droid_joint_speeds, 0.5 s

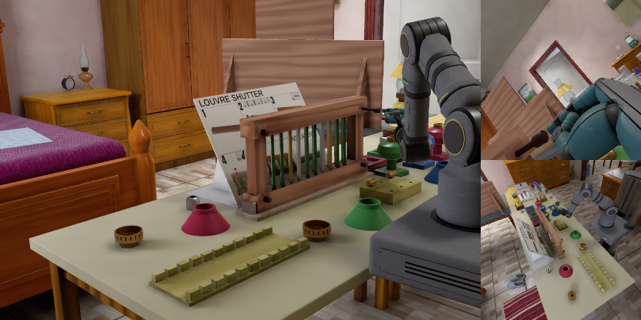R joints 36 46 -14 112 7 -81 89, 450 -409 209, 97 -23 11, -25 -93 26, 0, tips 17 37 68, 14 41 105, 5 36 62. Torso joints 520. Base. Camera -262 1007 479, 64 -72 -25, -75 -66 -3

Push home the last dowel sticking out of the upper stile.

[-0.02, 0.03, 0.02, -0.06, 0.04, 0.03, -0.03, 1.00, 0.000, 0.000, 0.000, 0.000, 0.000, 0.000, 0.000, 0.000, 0.000, 0.000, 0.000, 0.000, 0.000]
